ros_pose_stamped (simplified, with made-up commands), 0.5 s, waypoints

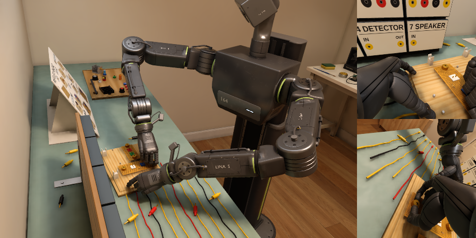R 457 -115 22, -1 -1 -100, 40 92 -1, 4, tips 15 27 89, 17 51 91, 5 37 61, -8 34 54, -18 33 49. L 552 -56 25, -19 -62 -76, -95 30 -1, 57, tips 13 11 103, 13 -82 105, 5 -36 62, -9 -33 56, -18 -33 51. Base. Camera 1036 514 679, -65 -58 -48, -69 72 8
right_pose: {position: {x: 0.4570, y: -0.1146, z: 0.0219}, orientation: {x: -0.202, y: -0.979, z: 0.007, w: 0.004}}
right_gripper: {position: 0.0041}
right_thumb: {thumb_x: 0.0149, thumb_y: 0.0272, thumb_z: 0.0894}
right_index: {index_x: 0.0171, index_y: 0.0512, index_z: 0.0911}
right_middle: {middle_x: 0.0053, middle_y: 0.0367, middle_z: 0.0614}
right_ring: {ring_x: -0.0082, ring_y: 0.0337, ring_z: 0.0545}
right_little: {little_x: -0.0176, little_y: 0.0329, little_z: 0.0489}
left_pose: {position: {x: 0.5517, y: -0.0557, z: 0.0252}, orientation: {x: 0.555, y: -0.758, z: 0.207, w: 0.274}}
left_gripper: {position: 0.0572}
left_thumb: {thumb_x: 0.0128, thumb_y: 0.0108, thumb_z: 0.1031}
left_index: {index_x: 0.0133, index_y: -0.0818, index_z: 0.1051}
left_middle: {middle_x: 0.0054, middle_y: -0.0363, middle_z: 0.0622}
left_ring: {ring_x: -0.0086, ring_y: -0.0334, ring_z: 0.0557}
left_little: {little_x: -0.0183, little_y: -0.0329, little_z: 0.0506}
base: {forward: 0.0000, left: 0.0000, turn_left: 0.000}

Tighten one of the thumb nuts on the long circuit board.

right_pose: {position: {x: 0.4560, y: -0.1144, z: 0.0216}, orientation: {x: -0.496, y: -0.869, z: 0.004, w: 0.005}}
right_gripper: {position: 0.0000}
right_thumb: {thumb_x: 0.0186, thumb_y: 0.0517, thumb_z: 0.0730}
right_index: {index_x: 0.0204, index_y: 0.0271, index_z: 0.0721}
right_middle: {middle_x: 0.0053, middle_y: 0.0367, middle_z: 0.0559}
right_ring: {ring_x: -0.0082, ring_y: 0.0336, ring_z: 0.0510}
right_little: {little_x: -0.0167, little_y: 0.0334, little_z: 0.0453}
left_pose: {position: {x: 0.5509, y: -0.0555, z: 0.0220}, orientation: {x: 0.557, y: -0.757, z: 0.201, w: 0.276}}
left_gripper: {position: 0.0564}
left_thumb: {thumb_x: 0.0132, thumb_y: 0.0100, thumb_z: 0.1035}
left_index: {index_x: 0.0113, index_y: -0.0788, index_z: 0.1061}
left_middle: {middle_x: 0.0054, middle_y: -0.0361, middle_z: 0.0627}
left_ring: {ring_x: -0.0083, ring_y: -0.0334, ring_z: 0.0560}
left_little: {little_x: -0.0182, little_y: -0.0329, little_z: 0.0505}
